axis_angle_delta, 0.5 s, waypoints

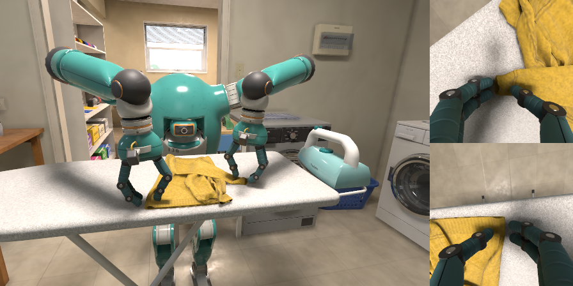R 613 -129 902, 0 7 -100, -6 -100 -7, 24, tips 0 -21 146, 12 19 147, -12 20 147. L 543 122 906, -4 -7 -100, -59 -81 8, 28, tips 0 23 145, 12 -22 147, -12 -22 146. Camera 1115 -94 1165, -94 22 -28, 22 98 2

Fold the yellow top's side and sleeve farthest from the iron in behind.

right position: 0.0 0.0 -0.9; rotation: 0.87 0.20 -0.45 0.1; gripper: 2.4; index: 0.0 0.0 0.0; middle: 0.0 0.0 0.0
left position: 0.0 0.0 -1.1; rotation: 0.84 -0.54 0.09 0.4; gripper: 2.7; thumb: 0.0 0.0 0.0; index: 0.0 0.0 0.0; middle: 0.0 0.0 0.0
